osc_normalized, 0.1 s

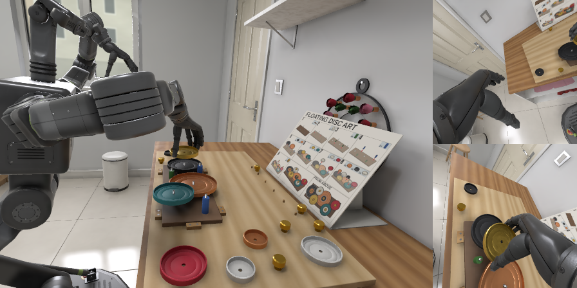R 432 -149 122, 2 1 -100, 80 61 2, 95, tips 15 -10 124, 21 101 125, 4 101 125, -12 96 121, -28 95 107. L 280 249 348, 0 -1 -100, -100 0 0, 96, tips 15 12 123, 21 -106 124, 4 -106 125, -13 -107 122, -28 -104 102. Base. Camera 158 -883 372, 46 84 -27, 89 -46 7

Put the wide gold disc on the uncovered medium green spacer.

[-0.081, -0.028, -0.042, 0.000, 0.000, 0.005, -0.68, 0.000, 0.000, 0.000, 0.000, 0.000, 0.000, 0.000, 0.000, 0.000, 0.000, 0.000, 0.000, 0.000, 0.000, 0.000, -0.004, 0.000, 0.001, 0.000, 0.000, 0.000, -1.00, 0.000, 0.000, 0.000, 0.000, 0.000, 0.000, 0.000, 0.000, 0.000, 0.000, 0.000, 0.000, 0.000, 0.000, 0.000, 0.000, 0.000, 0.000]
